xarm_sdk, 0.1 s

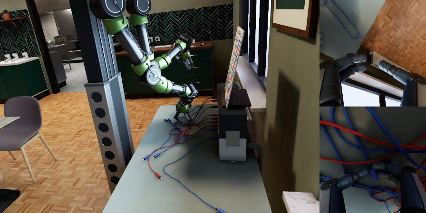R 296 143 0, 0 -14 -99, 87 -49 6, 9, tips 0 -15 127, 12 7 130, -12 16 131. L 316 540 273, 15 5 -99, -46 89 -2, 24, tips 0 21 130, 12 -20 130, -12 -20 130. Base. Camera 510 -1214 679, -24 90 -36, 97 21 -11
right.set_servo_cartesian([296.3, 142.6, -0.4, 176.3, 6.9, 60.1])
right.set_gripper_position(64)
right.move_thumb(0.0, -15.2, 127.0)
right.move_index(11.5, 6.9, 129.7)
right.move_middle(-11.5, 15.8, 131.1)
left.set_servo_cartesian([316.0, 540.0, 272.5, -178.8, 8.9, -152.2])
left.set_gripper_position(161)
left.move_thumb(0.0, 21.1, 129.5)
left.move_index(11.5, -19.9, 130.4)
left.move_middle(-11.5, -20.0, 130.4)
base.move(0.0, 0.0, 0.0)

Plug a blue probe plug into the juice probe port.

right.set_servo_cartesian([295.2, 140.4, -5.0, 176.2, 7.3, 60.0])
right.set_gripper_position(72)
right.move_thumb(0.0, -17.7, 129.5)
right.move_index(11.5, 5.4, 130.7)
right.move_middle(-11.5, 15.9, 131.0)
left.set_servo_cartesian([316.2, 540.1, 272.5, -178.8, 8.9, -152.2])
left.set_gripper_position(162)
left.move_thumb(0.0, 21.4, 129.6)
left.move_index(11.5, -19.2, 130.3)
left.move_middle(-11.5, -20.3, 130.4)
